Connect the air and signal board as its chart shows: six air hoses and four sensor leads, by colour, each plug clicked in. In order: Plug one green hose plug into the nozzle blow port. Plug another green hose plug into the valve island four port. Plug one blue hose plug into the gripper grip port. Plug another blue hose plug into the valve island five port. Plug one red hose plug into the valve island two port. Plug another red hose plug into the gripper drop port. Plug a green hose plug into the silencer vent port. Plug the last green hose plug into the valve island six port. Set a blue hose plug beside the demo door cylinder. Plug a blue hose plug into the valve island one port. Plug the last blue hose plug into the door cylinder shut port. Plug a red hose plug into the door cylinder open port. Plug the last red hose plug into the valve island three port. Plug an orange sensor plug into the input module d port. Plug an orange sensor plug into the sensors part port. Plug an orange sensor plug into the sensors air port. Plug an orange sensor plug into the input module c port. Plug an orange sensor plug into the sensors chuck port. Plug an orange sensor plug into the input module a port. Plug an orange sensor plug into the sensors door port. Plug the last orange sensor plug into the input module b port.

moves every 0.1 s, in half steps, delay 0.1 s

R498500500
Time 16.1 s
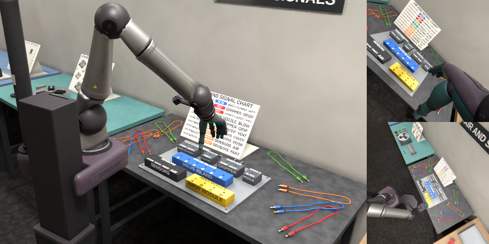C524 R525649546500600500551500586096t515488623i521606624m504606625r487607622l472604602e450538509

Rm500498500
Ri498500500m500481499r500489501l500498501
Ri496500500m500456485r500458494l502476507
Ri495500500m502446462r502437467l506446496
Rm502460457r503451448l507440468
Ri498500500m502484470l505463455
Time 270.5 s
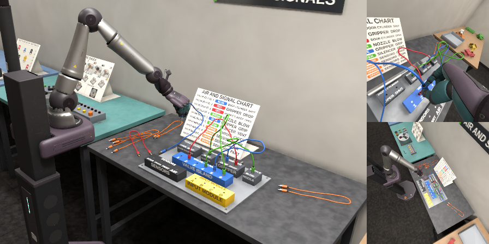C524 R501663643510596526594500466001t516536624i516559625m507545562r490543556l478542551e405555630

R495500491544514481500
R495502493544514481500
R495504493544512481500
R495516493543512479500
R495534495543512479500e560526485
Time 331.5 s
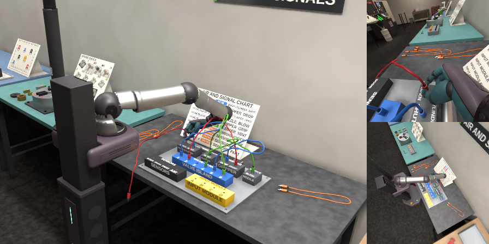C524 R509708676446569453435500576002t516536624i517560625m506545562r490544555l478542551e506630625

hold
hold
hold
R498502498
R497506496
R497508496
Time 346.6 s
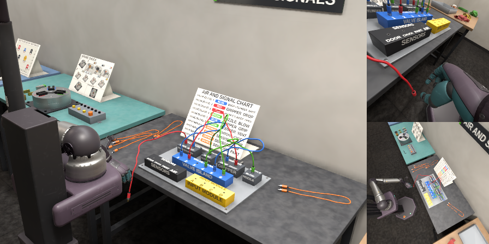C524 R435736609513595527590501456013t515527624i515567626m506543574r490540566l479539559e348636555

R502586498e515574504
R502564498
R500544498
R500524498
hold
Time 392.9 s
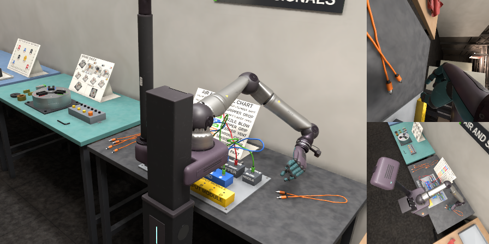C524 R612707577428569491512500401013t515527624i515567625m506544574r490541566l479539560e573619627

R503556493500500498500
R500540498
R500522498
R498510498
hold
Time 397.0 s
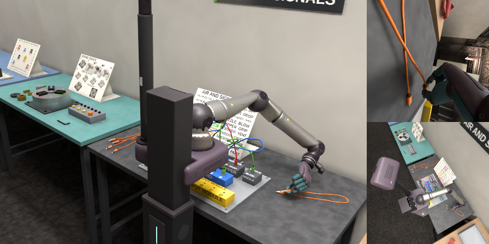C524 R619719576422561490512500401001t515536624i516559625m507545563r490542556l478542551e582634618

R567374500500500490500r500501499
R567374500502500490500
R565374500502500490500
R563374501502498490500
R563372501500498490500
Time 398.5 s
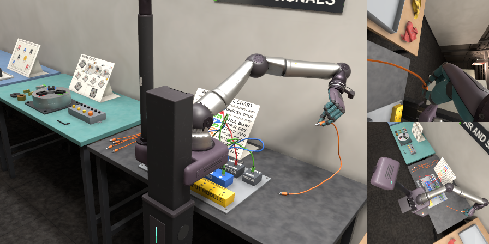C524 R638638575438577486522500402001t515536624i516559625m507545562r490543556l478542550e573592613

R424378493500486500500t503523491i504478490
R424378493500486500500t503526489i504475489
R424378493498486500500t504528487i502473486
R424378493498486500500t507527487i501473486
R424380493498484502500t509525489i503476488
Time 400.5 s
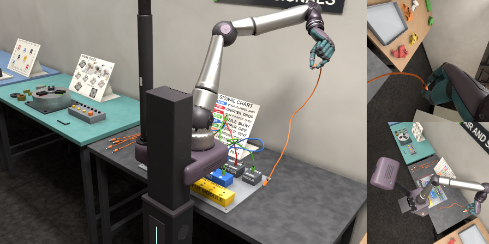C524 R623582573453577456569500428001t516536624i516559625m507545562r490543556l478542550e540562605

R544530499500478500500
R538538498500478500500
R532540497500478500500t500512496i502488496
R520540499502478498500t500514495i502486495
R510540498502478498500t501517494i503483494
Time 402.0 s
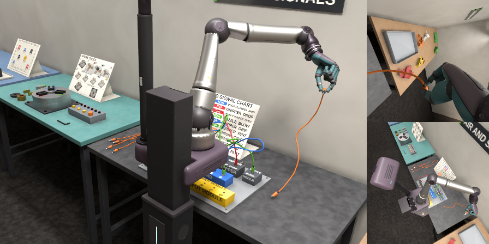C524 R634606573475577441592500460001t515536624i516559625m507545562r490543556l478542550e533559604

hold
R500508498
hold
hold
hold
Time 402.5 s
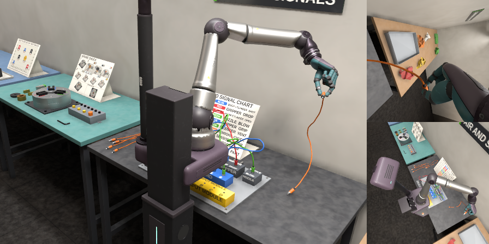C524 R634610573475577441592500461001t515536624i516559625m507545562r490543556l478542550e532559605

hold
hold
R499498496
hold
hold
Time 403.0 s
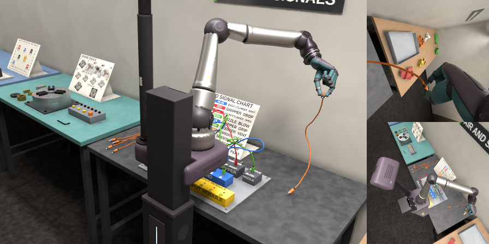C524 R634610573475577441592500461001t515536624i516559625m507545562r490543556l478542550e532559605

hold
R497518496
R499540496
R500574498500506500500
R500598498502512500500
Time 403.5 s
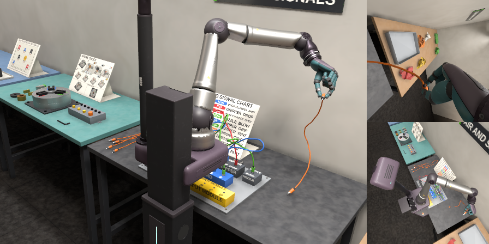C524 R634612573475577441592500461001t515536624i516559625m507545562r490543556l478542550e533559605

R498616498504518499500
R494624499506524497500
R486618502506524497500
R481610505505524495500t501512496
R479590509505522495500t501515495i503484494
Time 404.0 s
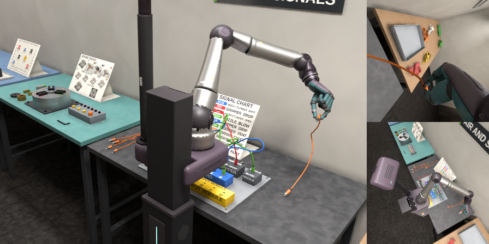C524 R633636573468578446586500449001t515536624i516559625m507545562r490543556l478542550e539567614

R479574507506520497500t501512496i502487495
R483548507504516497500t501514495i502486495
R484528504504512497500t501512496i501488496
R490510502502508500500
R494502501502504500500
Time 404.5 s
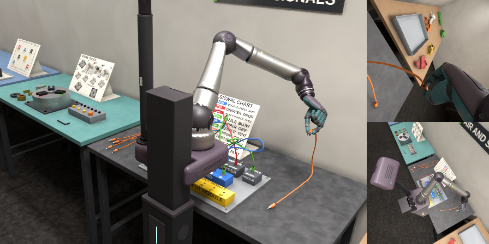C524 R629650575464581453579499438001t515536624i516559625m507545562r490543556l478542550e543573620

hold
hold
hold
hold
B495503500
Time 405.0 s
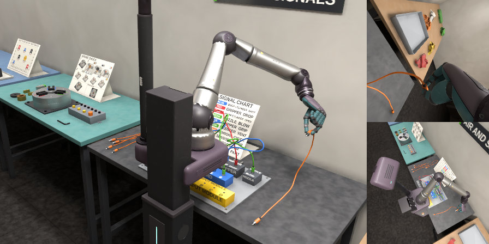C524 R629651576463581455577500437001t515536624i516559625m507545562r490543556l478542550e543574620

B487509500
B477517500
B469524500
B462529500
B456533500
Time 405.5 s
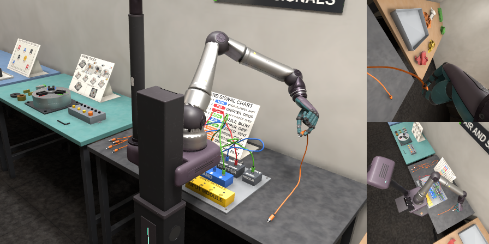C524 R618651574463581455577500437001t515536624i516559625m507545562r490543556l478542550e532573618

B451536500
B448538500
B447539500
R500500498 B448539500
B451537500
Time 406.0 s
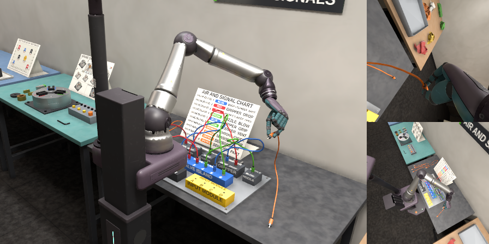C524 R585651568463581455577500437001t515536624i516559625m507545562r490543556l478542550e499573612

B455533500
B461529500
B467524500
B475519500
B484512500
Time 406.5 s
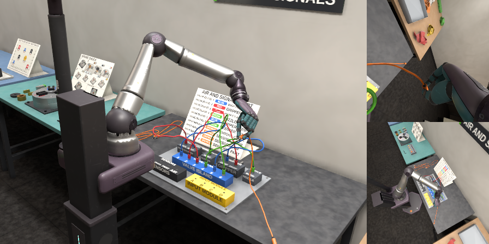C524 R556651562463581455577500437001t515536624i516559625m507545562r490543556l478542550e471574606

hold
hold
hold
hold
hold
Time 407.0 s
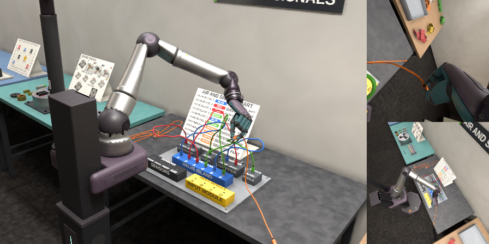C524 R552651561463581455577500437001t515536624i516559625m507545562r490543556l478542550e466574605

hold
hold
hold
hold
R492498501504506497500
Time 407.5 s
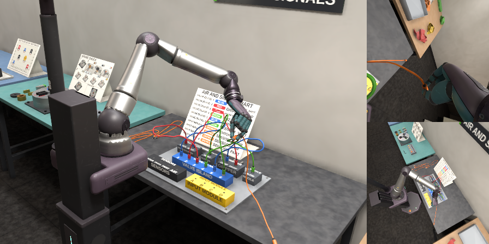C524 R552651561463581455577500437001t515536624i516559625m507545562r490543556l478542550e466574605

R486498502507510495500
R483498505516512487500
R480496503523512478500
R480496503530510471500
R478496501534508469500
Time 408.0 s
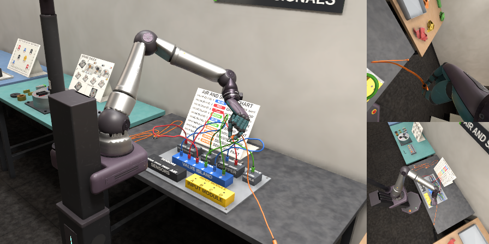C524 R550651563466586463573500432001t515536624i516559625m507545562r490543556l478542550e463571604

R480496501536506468500
R482498501536504468500t500512496i502487495
R484498498533504467500
R486498498533504467500
R488498498533504467500
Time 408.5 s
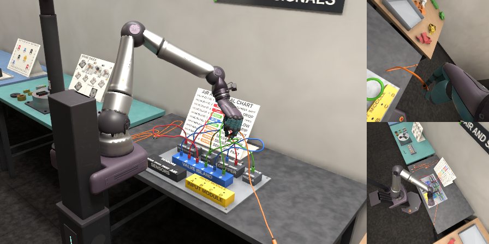C524 R546651564487598487570500429001t514536624i516559625m507545562r490543556l478542550e452561595

R489500496533504467500
R491500493533504465500
R493500493533504465500
R493500493533504465500
R493504493533504465500
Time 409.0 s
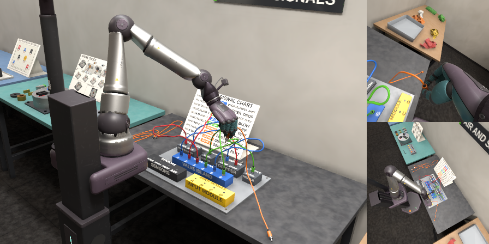C524 R545651565512599511568500427001t514536624i516559625m507545562r490543556l478542550e443555587

R493516493533504465500
R493532493533502465500
R495564495529502467500
R497596494526502470500t503514495i503485494m500500501
R497620494521502477500t503518493i503482492e629546553
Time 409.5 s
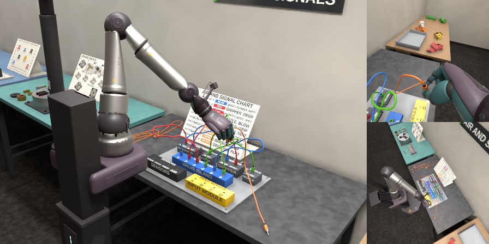C524 R545656565536587533567500426001t514536624i516559625m507545562r490543556l478542550e443553582

R497634496516502483500t504521492i504479491
R496640499t504524490i505477490
R496642499t504527488i504474487
R495636497t505528487i504473486
R495626497i505473487e599628564
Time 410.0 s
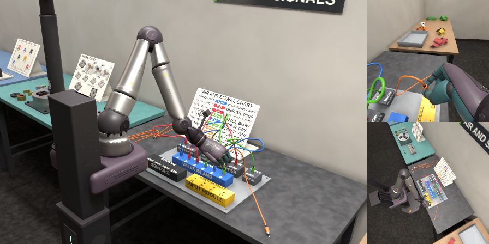C524 R546682565547579540566499425000t514536624i516558625m507545563r490543556l478542550e471569597

R495608497e575616551
R495590497t505521491i504479491m500500499e556600538
R497566496t503513496i501486495e538576527
R497548496t503511497i501488496e525554516
R500528498t503512496e514532510
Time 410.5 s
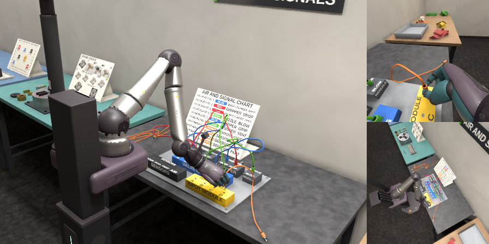C524 R545705565547579540566500425001t514536624i516559625m507545562r490543556l478542550e487592607

Re505516505
hold
hold
hold
hold
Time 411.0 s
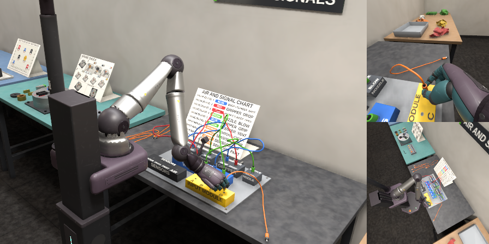C524 R545708565547579540566500425001t515536624i516559625m507545562r490543556l478542550e489596609

hold
R500498500
hold
hold
hold
hold
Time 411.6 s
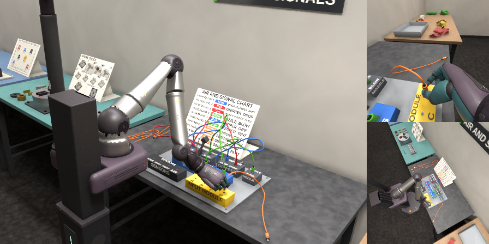C524 R545708565547579540566500425001t515536624i516559625m507545562r490543556l478542550e489596609

hold
R500506498
R502510498
R502514498
R502512498
R500512498t500512496m500500501
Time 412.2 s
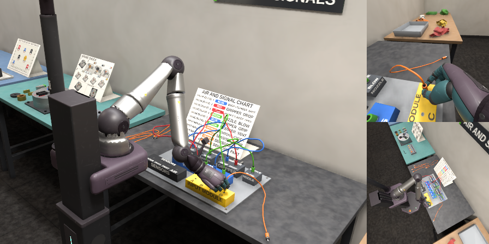C524 R546710565547579540566500425001t515536624i516559625m507545562r490543556l478542550e489598609

R500512498
hold
Rt501514495i503486495
Rt501517494i503483493
Rt501520492i504480491
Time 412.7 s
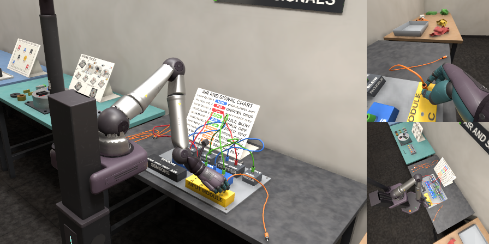C524 R546711565547579541566500425001t516536624i516559625m507545563r490543556l478542550e490599609

Rt501522491i504478490
Rt501526489i503475488
Rt502528487i504473487
hold
Rt502528487
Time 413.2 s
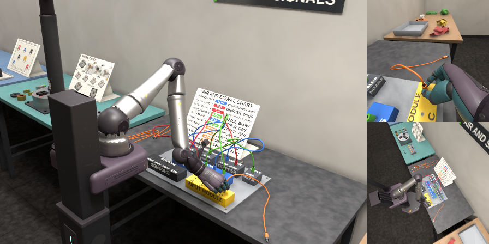C524 R546711565547579541566500425000t516536624i516558625m507545563r490543556l478542550e491600609

hold
R498504498t502530485i506470484
R495504497t502531485
R493506495i506469484
R493506495
R493508495500500502500
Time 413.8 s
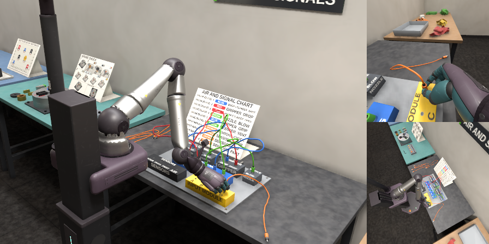C524 R545712565547578541566500425000t516537624i516559625m507545563r490543556l478542550e491600609

R493512497
R494516499
R492518501
R492522503
R493524505
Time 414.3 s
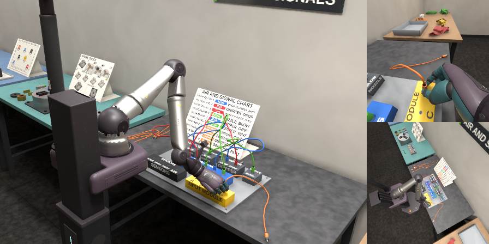C524 R545713564547578541566500425000t516537624i517559625m507545563r490543556l478542550e491601609

R495524505
R495520505t503531485
R495522505
hold
R497518505
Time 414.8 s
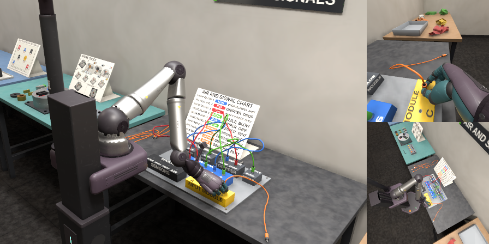C524 R544714564548578541566499424000t517537623i517559625m507545563r490543556l478542550e492603610

R498510502
R501504504
hold
hold
hold
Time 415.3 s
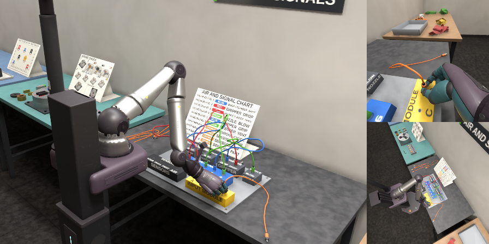C524 R544714564547578540566500425000t519538623i516559625m507545563r490543556l478542550e492603610

R500500502
R502496500e496496501
R502496500
R502496500
hold
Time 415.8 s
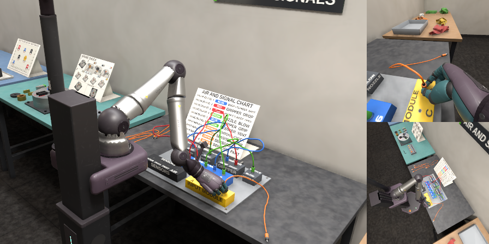C524 R544714564546579540566500425000t518538623i516559625m507545563r490543556l478542550e491602610

hold
Rt501516494i503483494
Rt501500500i500499500
Rt500498500i500502500
Rt500496500i500503500
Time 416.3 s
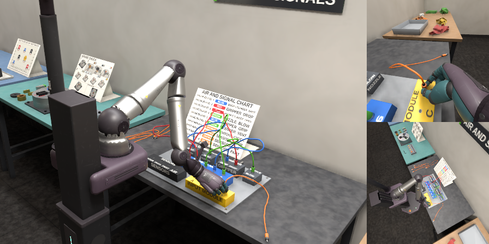C524 R544714564546579541566500425001t518536624i515561626m507545563r490543556l478542550e491602610

Rt500492500i500506500m500500502r500499502l500499501
Rt499492500i500507499m500500504r500496504l500499503
Rt498495501i499503500m500499504r500499505l501498506
Rm500499507r500499503l501499504
R495490495m499499507r500501504
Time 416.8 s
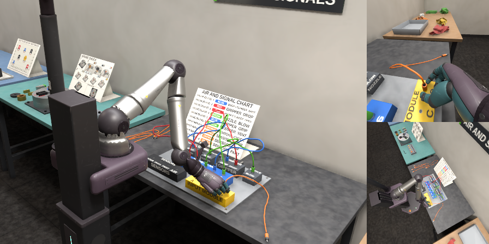C524 R544714565546579541566500425013t516527624i515568625m507544567r490541560l478540555e491602610

R488474490t499500500l500500502
R483448484i500499500r500500503
R476422477m500500501
R481398479498498502500m500500501r500500502l500500502e452388461
R490382485495496505500r500500502
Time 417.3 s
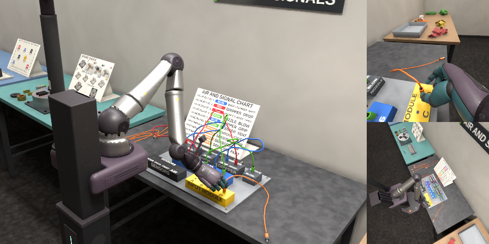C524 R542704562546579540566500425013t515527625i515567626m506543573r490541564l478539557e489594607

R503394493490492512500r500499501
R516428496483488519500r500499501l501500501
R525462494475484524500
R532482495472480527500
R534492495470480527500
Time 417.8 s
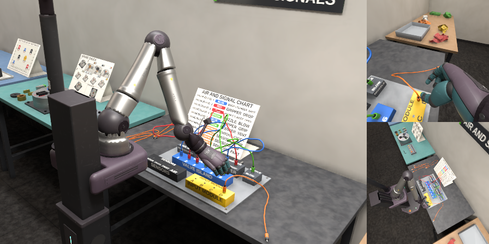C524 R543688560534588534572500430012t515527625i515567626m506543574r490540566l479539559e475571596

R534494495468480527500
R534496495469482525500
R532496495471482523500
R528496496474484518500
R522498497476486516500
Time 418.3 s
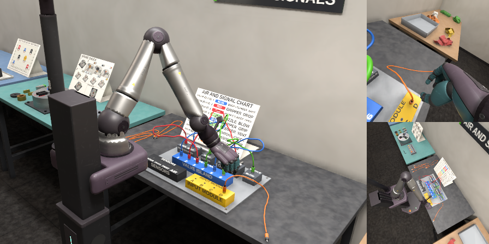C524 R550688559512598517581500441012t515527625i515567626m506543574r490540566l479539559e475566591

R516498498482490513500
R512500498485492508500
R508498499491496505500
hold
hold
